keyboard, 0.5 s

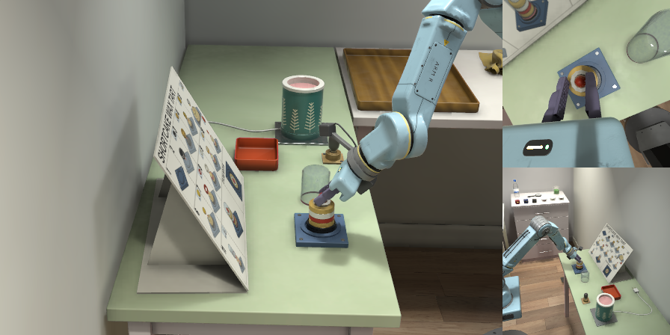R 153 694 1258, -63 74 23, 34 0 94, 27. Camera 782, 1 46 89, 100 -1 0

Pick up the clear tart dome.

> d2 r16 w7
